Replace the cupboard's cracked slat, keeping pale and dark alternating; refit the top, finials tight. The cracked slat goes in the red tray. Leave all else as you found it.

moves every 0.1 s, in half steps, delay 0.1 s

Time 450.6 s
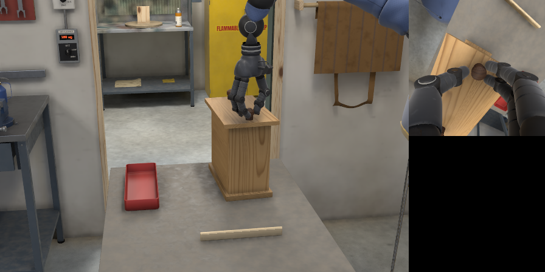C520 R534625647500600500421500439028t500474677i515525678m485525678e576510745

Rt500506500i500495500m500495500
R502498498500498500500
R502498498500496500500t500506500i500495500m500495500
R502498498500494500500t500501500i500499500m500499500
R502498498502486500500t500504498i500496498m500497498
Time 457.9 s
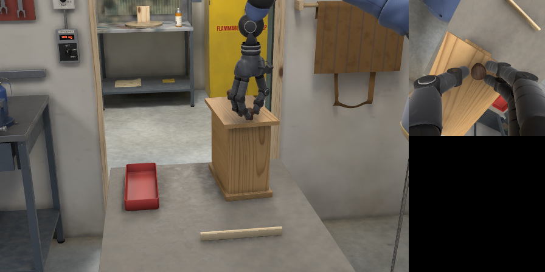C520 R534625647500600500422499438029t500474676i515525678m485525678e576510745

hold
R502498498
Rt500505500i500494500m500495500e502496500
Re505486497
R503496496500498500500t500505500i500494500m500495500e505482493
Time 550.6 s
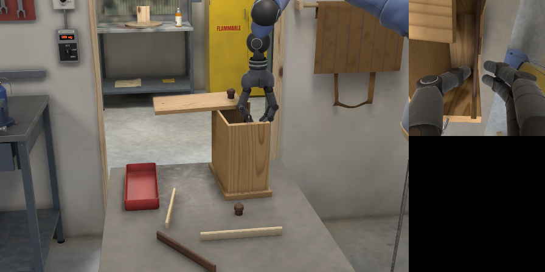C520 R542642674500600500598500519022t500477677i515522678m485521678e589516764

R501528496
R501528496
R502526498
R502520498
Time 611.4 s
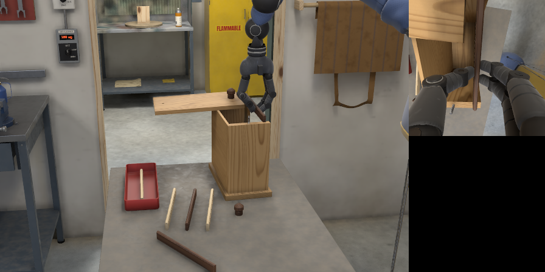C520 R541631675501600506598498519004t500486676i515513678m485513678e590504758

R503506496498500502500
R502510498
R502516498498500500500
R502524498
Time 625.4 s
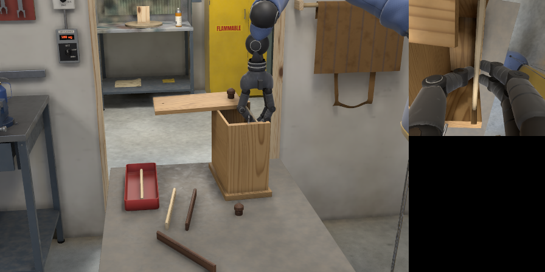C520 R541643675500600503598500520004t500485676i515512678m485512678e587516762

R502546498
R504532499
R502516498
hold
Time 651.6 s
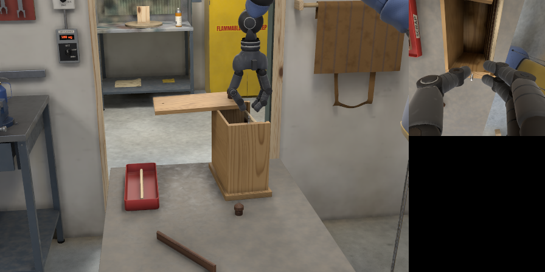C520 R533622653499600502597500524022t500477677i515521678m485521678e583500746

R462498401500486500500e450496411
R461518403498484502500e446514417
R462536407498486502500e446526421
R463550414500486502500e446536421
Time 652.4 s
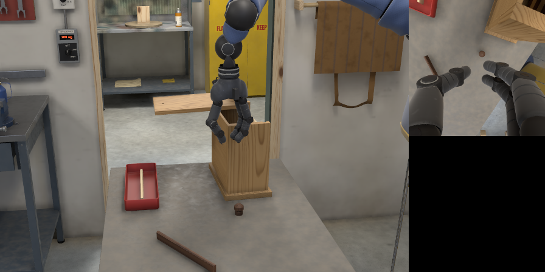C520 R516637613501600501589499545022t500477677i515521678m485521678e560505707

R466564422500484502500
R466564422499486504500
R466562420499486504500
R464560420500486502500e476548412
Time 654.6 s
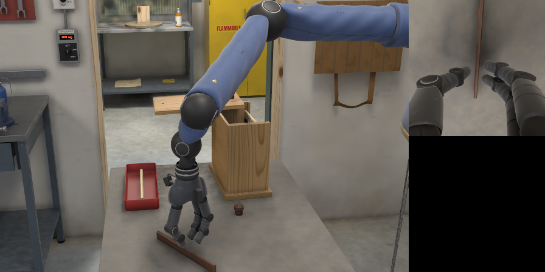C520 R489685553500600500572500569022t500477677i515521678m485521678e545555640

R504498501
hold
R502498500
R502504500
R504516499
R506526499
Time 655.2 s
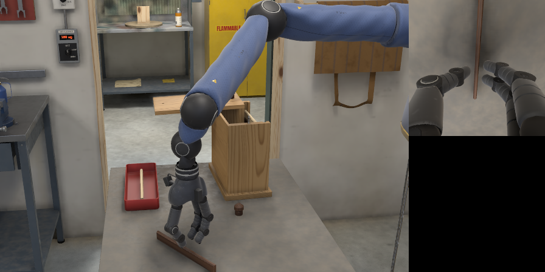C520 R489685554500600500572500569022t500477677i515521678m485521678e545555640

R506530499
R504528499500502500500
R502524498
R502516500e498530498
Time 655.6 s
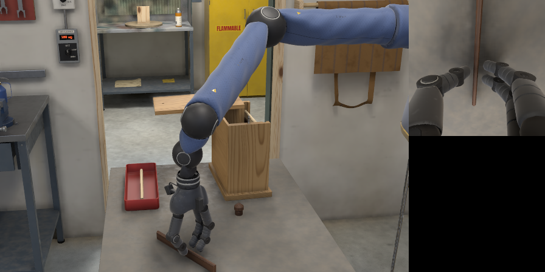C520 R489692554500600500573500568022t500477677i515521678m485521678e545560639

hold
hold
hold
hold
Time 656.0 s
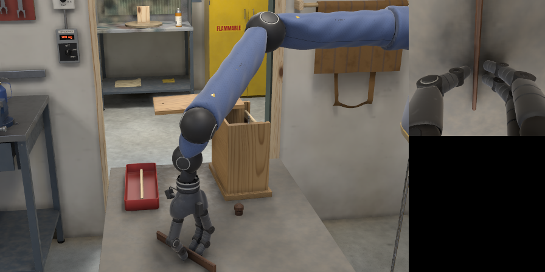C520 R489694554500600500573500568022t500477677i515521678m485521678e545563639

Rt500506500i500495500m500495500
hold
Rt500506500i500495500m500495500
Rt500506500i500495500m500495500
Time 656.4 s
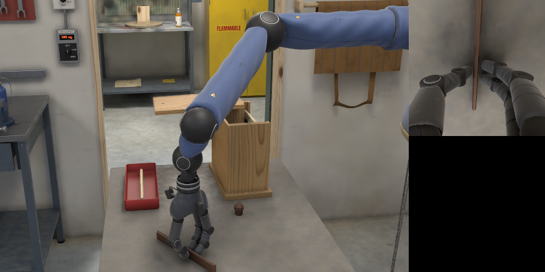C520 R489694554500600500573500568013t500482677i515518678m485517678e545563639

Rt500506500i500495500m500495500
Rt500503500i500495500m500495500
Rt500504498i500498499m500498499
Rt500509495i500494497m500494497
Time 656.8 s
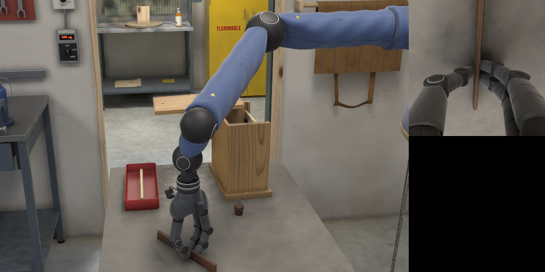C520 R489694554500600500573500568007t500485678i515514679m485515679e545563639

Rt500515493i500491495m500490495
Rt500515493i500489495m500489495
R502492498
R502480498
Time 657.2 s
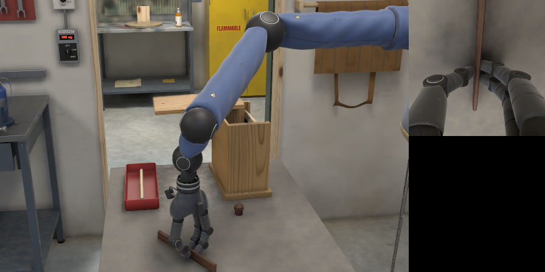C520 R489694554500600500573500568005t500486676i515514678m485514678e545563639

R505460505
R511440518
R518428536
R526422556500502500500
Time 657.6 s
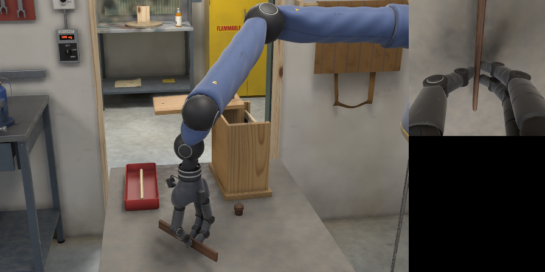C520 R491684556500600500573500568004t500486676i515514678m485514678e544557643

R532426569500506500500
R535430574500510498500
R535432576502512498500
R537434576503512496500
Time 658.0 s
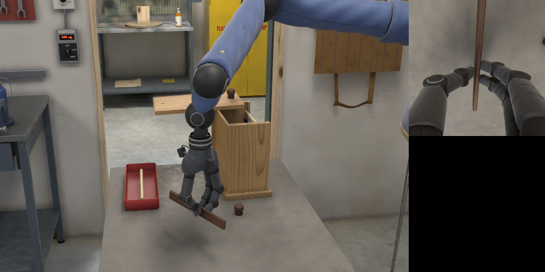C520 R497669571499600500576501564004t500486676i515514678m485514678e543544662

R539436574503512496500
R539438576502514498500e513456582
R537436576502514498500e516458578
R537434574502514498500e519460575
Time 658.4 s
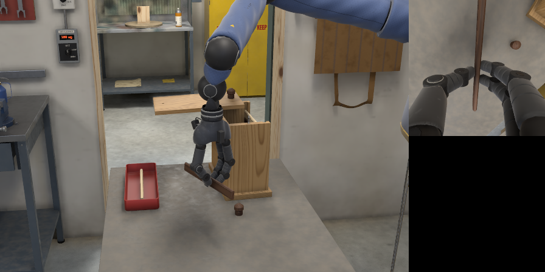C520 R505655589498600501582501557004t500486676i515514678m485514678e545533682

R535434572502514498500e523458573
R535432572502514498500e532440569
R536432570503514496500e538428558
R536432570503514496500e539438562
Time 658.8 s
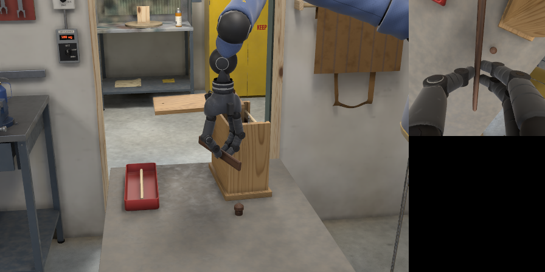C520 R512640606498600502588501548004t500486676i515514678m485514678e552521700

R537434572502516498500e538456570
R537434574502516498500e541464575
R537438574502514498500e549448564
R539442576502514498500e558436560
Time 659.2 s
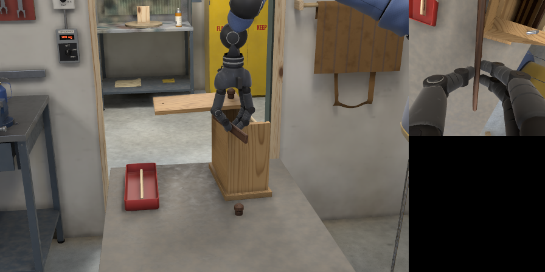C520 R520626622498600503593501537004t500486676i515514678m485514678e561509715

R540448579502514498500e557452568
R543458585502514498500e554476579
R542472589502512498500e552492583
R542486591502512498500e550502583
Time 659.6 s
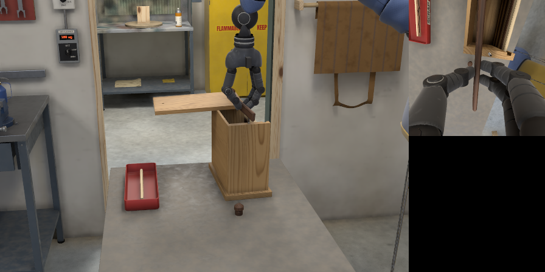C520 R529616641498600504596501527004t500486676i515514678m485514678e574498731

R542502593502512498500e548510582
R542516593502510498500e548518582
R539526587502506498500e544526579
R536532578e541532573
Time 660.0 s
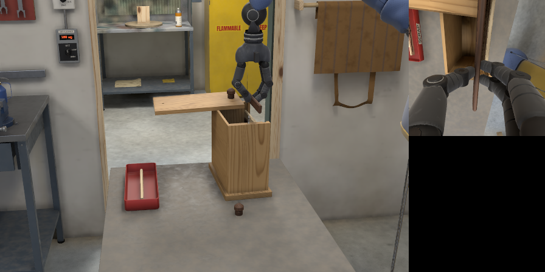C520 R537618663498600504598501520004t500486676i515514678m485514678e586500750

R527536560e530532558
R518536534e512528533
R508524512e501518516
R504508499e499510506
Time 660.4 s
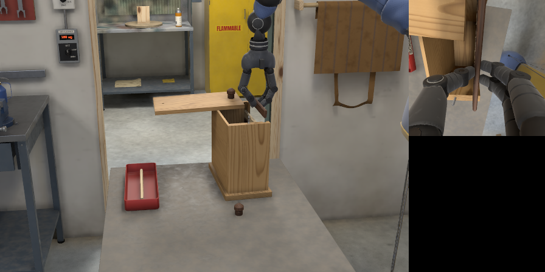C520 R542626675499600504598500519004t500486676i515514678m485514678e592506762

Re501502504
hold
hold
hold
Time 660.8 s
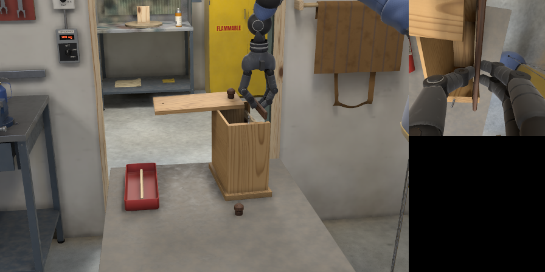C520 R542627675499600505598500519004t500486676i515514678m485514678e592506762

hold
R501498494
hold
hold
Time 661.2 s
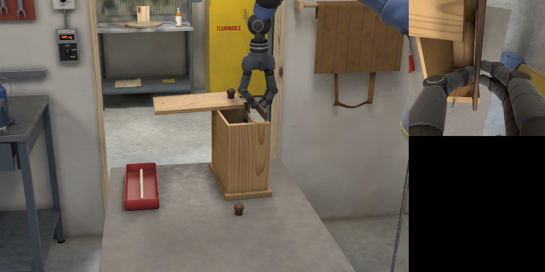C520 R542627674499600505598500519004t500486676i515514678m485514678e592506761

hold
R499500504500500498500
R495504507503500496500
R497510506503500496500
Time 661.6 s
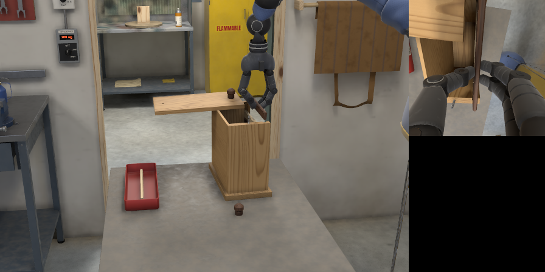C520 R541627675500600505598499519004t500486676i515514678m485514678e592506761

R500512500
R503510494
R503506493
R503506494
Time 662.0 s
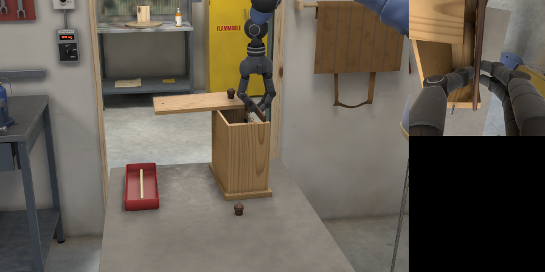C520 R541630675502600506598497519004t500486676i515514678m485514677e590508760

R502508498496500499500
R502512500494500499500
R502514502492500499500
R502516498
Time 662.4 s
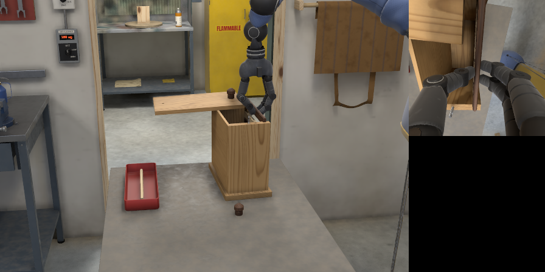C520 R541632675502600504598497520004t500486676i515514678m485514677e590510762

R503516496
R501512496
R503510496
hold
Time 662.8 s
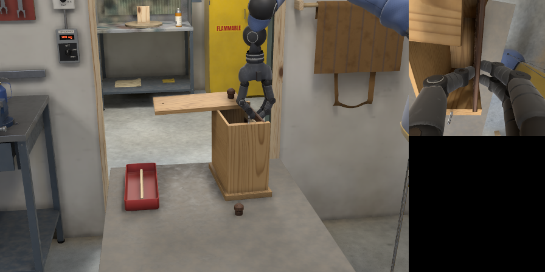C520 R541637675503600502598497520004t500486676i515514677m485514677e590514764

hold
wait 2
Rt500507497i500495498m500495498
Rt500499500i500499500m500499500
Rt500498500i500501500m500501500
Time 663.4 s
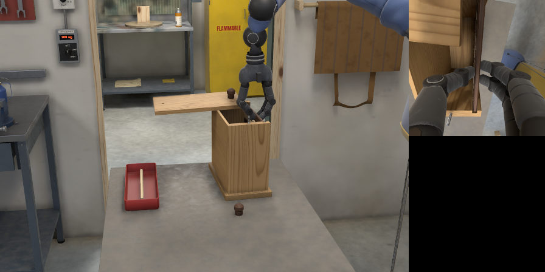C520 R541637675503600501598497520005t500486676i515514678m485514678e589514764

Rt500498500i500503500m500503500
Rt500497500i500504500m500504500
Rt500492500i500508500m500508500
Rt500484500i500516500m500516500
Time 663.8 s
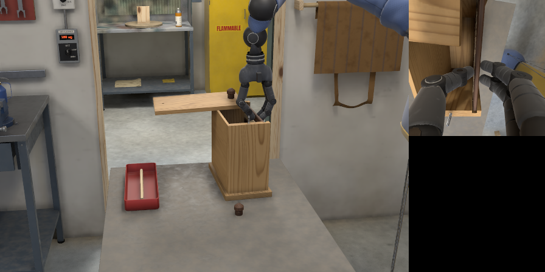C520 R541637675503600501598497520011t500483677i515516678m485517678e589514764

Rt500478500i500522500m500522500
Rt500475499i500526500m500526500
Rt500474500i500527500m500527500
Rt500473500i500528500m500528500
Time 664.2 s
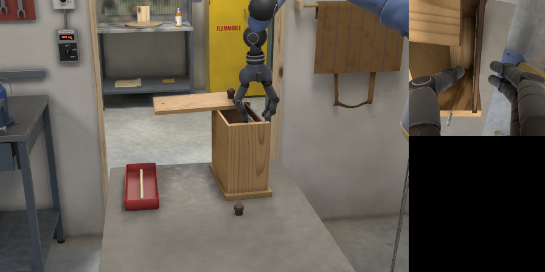C520 R541637675503600501598497520048t500464677i515534678m485535678e589514764

Rt500473500i500527500m500527500
Rt500473500i500527500m500527500
Rt500474499i500521500m500521500
Rt500477496i500522495m500522495
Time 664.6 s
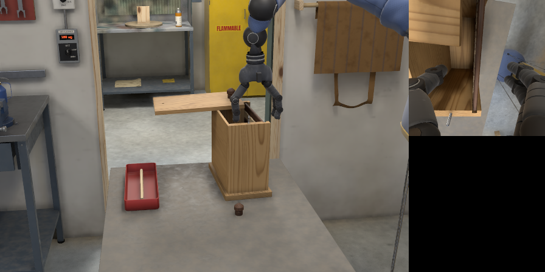C520 R541637675503600501598497520125t500425677i515573679m485573679e589514764

Rt500480492i500527488m500527488
Rt500476484i500531483m500531483
Rt500478484i500524486m500524486
Rt500487489
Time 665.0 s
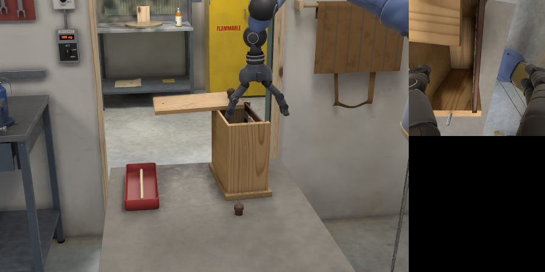C520 R541637675503600501598497520152t500396669i515606669m485606668e589514764

R498496498t500485489
Rt500487489
Rt500486488
Rt500488489
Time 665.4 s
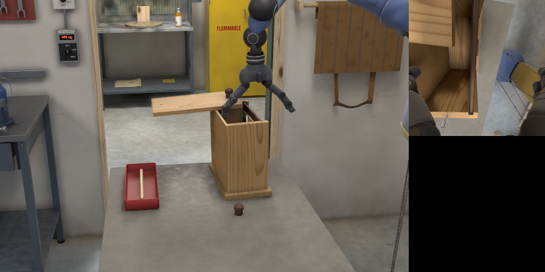C520 R541637676503600502598496520152t500386660i515618660m485619660e589514764

Rt500489491
R499490496
R499482496e507490503
R499472496e512484502
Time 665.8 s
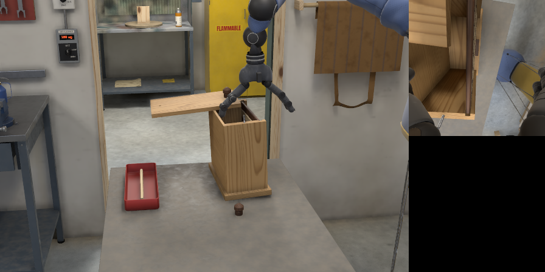C520 R541637676503600502598497520152t500381655i515618660m485619660e589514764

R499460496
R492446500500508502500t500498499
R475430505500522500500t500501501
R451428513502534500500t500503503e508474491
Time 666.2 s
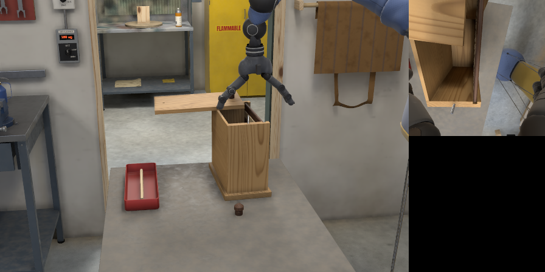C520 R541631675503600501598497519152t500379654i515619660m485619660e592510764

R432436518502542500500e499472482
R421448520502544498500e496458467
R414456523502546498500e489464461
R412464524502548500500e482486468
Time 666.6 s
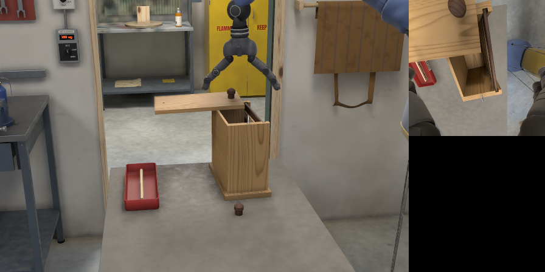C520 R528617679503600501600497491152t500381656i515619660m485619660e593502759

R412472526502548500500
R409478528504550501500
R408482525504550503500
R410488524504550503500e464500455
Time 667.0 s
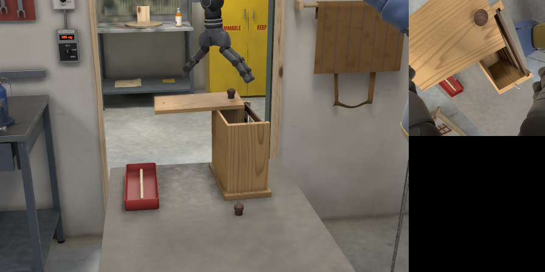C520 R506609686505600500587496451152t500381657i515619660m485619660e587500752

R410494524504550503500e462490442
R408498523504550503500e455508445
R408508525504548503500e448532452
R411520528504546503500e443546455
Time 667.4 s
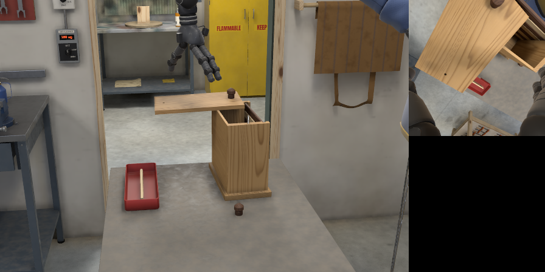C520 R485608691505600500561497421152t500381657i515619660m485619660e579500741

R413532528504546503500e440552450
R423542522504542503500
R434552516504538503500
R453552512504530503500
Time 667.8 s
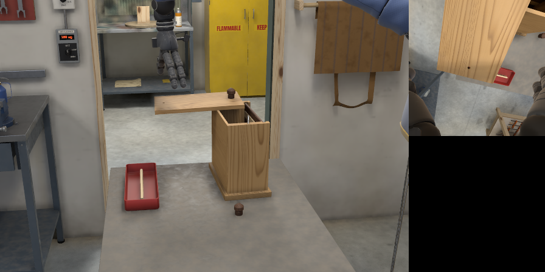C520 R465614697504600499531498405152t500381657i515619660m485619660e567510730

R477544506504520503500
R494528501502510502500
R502510498502504502500
hold
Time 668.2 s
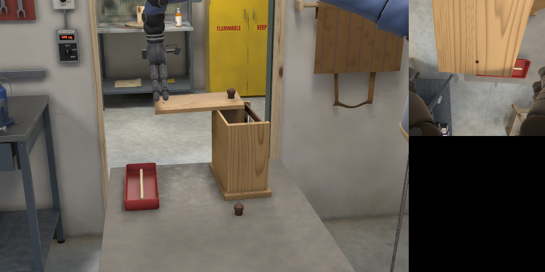C520 R458624699504600500514499401152t500381657i515619660m485619660e562519727

hold
hold
hold
hold
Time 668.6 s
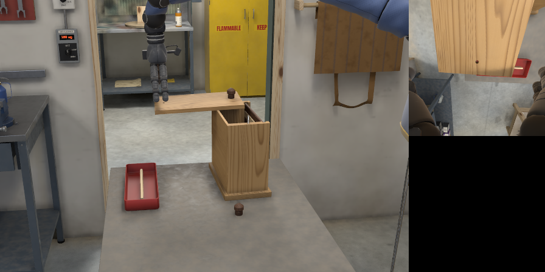C520 R458624699503600500514500401152t500381657i515619660m485619660e562519727

hold
hold
hold
R503498496
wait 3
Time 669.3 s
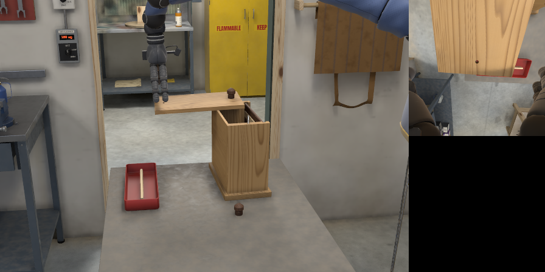C520 R458625699503600500514500401152t500381657i515619660m485619660e562519727

hold
R506512499500502500500t500506505i500495502m500495502
R508528500500504500500t500506506i500494503m500494503
R506536499500504500500t500506505
R504534499500504500500t500505504i500495503m500495503
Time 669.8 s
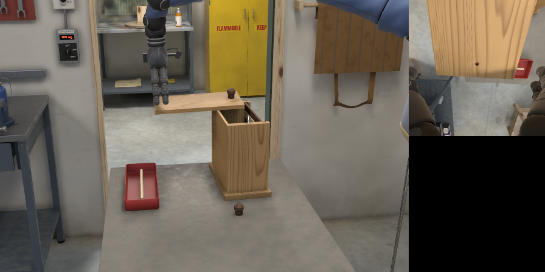C520 R458627699503600500513500401152t500384659i515616662m485616662e562521729

R503530496i500495503m500495503
R503524496t500504502i500499500m500499500
R505512497t500501500i500499500m500499500
Rt500503502i500497502m500496502
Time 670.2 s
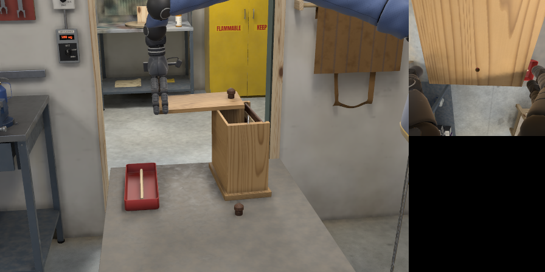C520 R458635699504600500510500401152t500389664i515610665m485610665e561525730

Rt500507504i500493504m500493504
Rt500512507i500490506m500490506
Rt500498500i500500501m500501501
Rt500503504i500495505m500495505
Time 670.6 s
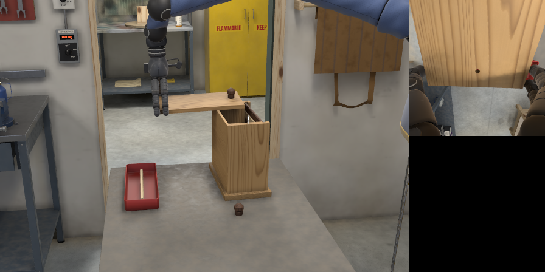C520 R459636699503600500511500401152t500397668i515604668m485604668e561525730

Rt500492495i500493506m500492506
Rt500504502i500498501m500497502
Rt500514507i500492503m500492504
Rt500524511i500486505m500485505
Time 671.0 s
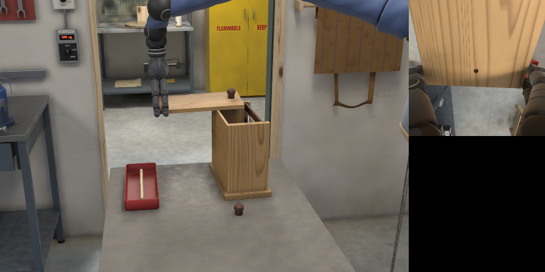C520 R458636699503600500511500401152t500394667i515600673m485600673e561525730

Rt500524510i500482507m500481507
Ri500481507m500480507
hold
hold
